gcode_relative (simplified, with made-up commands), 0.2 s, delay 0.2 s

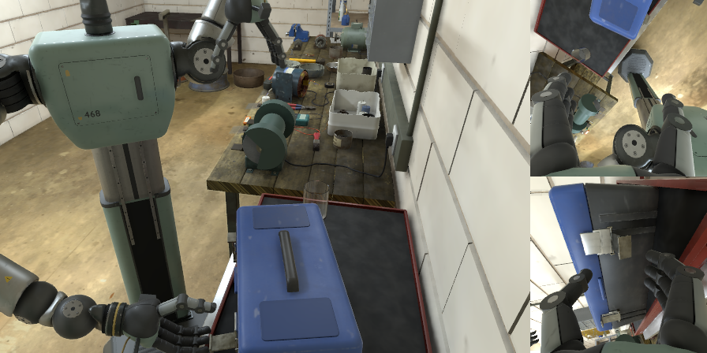R 606 78 1055, 30 93 -19, -6 -18 -98, 78, tips 0 -49 145, 23 47 147, 0 47 147, -23 47 147. L 289 290 1456, 0 0 -100, 0 -100 0, 126, tips 0 76 145, 23 -74 147, 0 -74 147, -23 -74 147. Camera 1087 12 1687, -79 31 -53, 37 93 0

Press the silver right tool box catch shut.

T1 G91 G1 X6.0 Y4.6 Z24.3 A-2.7 B0.7 C0.1 S78.2
T2 G91 G1 X0.3 Y0.2 Z-0.1
